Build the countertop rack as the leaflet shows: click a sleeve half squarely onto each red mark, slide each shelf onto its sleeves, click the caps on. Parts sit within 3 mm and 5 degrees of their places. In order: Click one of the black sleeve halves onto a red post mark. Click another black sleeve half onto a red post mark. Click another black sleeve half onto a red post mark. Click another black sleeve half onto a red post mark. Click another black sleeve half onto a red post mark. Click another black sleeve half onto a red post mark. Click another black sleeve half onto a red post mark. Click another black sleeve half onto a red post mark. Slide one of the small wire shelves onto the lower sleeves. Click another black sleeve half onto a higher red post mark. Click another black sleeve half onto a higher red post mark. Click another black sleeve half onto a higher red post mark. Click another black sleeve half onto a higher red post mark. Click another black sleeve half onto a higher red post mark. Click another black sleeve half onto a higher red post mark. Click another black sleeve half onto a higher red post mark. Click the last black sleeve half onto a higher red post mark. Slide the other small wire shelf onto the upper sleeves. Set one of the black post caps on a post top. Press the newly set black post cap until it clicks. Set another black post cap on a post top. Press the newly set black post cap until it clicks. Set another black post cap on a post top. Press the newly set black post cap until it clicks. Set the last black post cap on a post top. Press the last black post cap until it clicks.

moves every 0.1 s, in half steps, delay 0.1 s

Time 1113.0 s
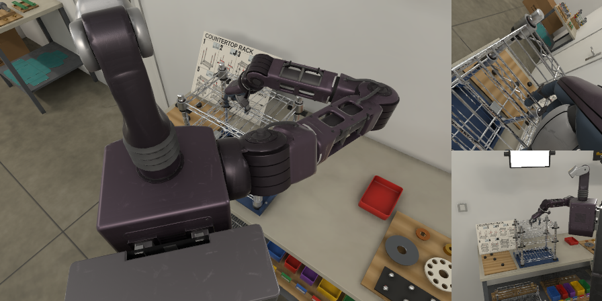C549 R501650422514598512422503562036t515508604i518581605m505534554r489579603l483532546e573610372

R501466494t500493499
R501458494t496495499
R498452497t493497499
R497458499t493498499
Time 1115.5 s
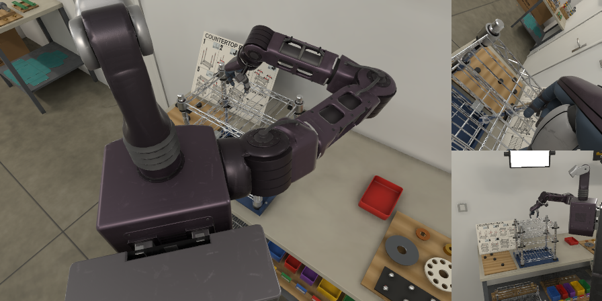C549 R502634427516598512428503569028t513511604i512566605m505536562r492534556l483533550e571604376

R496500498i500502500 B501501500
Rm500500501 B504506500
B508512500
B512518500
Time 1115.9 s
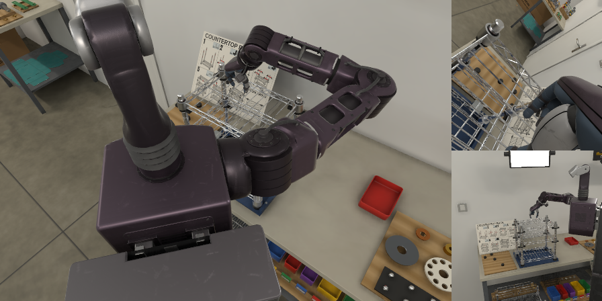C549 R502634427515598512428503569025t513514604i513565605m505537562r492534555l483533550e570604377

B516524500
B520530500
B524536500
B527541500
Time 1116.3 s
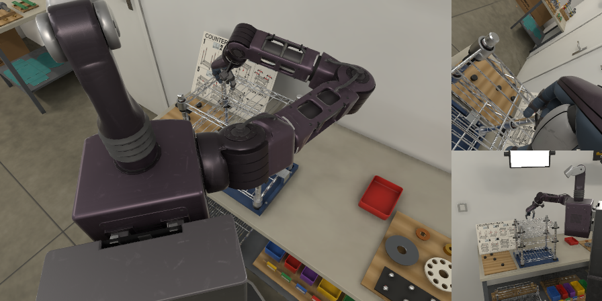C549 R491634431515598512428503569025t513514604i513566605m505537563r492534555l483533550e559604381

B530546500
B532549500
B535552500
B538557500
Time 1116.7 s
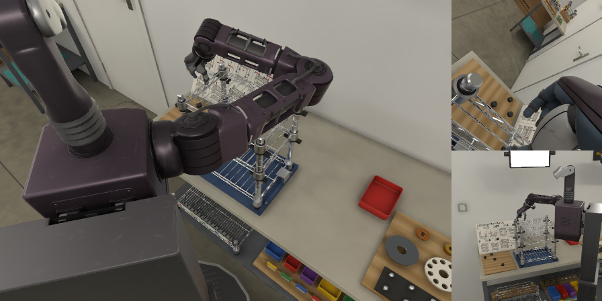C549 R470634440516598512428503569025t513514604i513566605m505537563r492534555l483533550e538604390

B539558500
B540561501
B540561501
B541562500
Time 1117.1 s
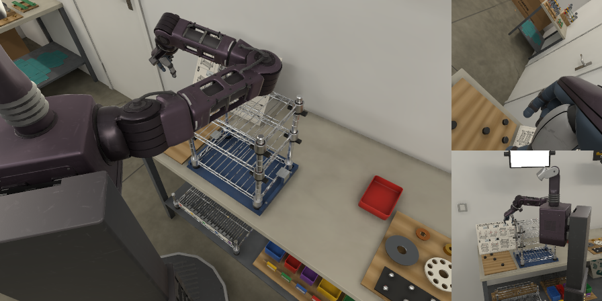C549 R442634451516598512428503569025t513514604i513566605m505537563r492534555l483533550e511604401

B541561500
B540560500
B539559500
B537556500
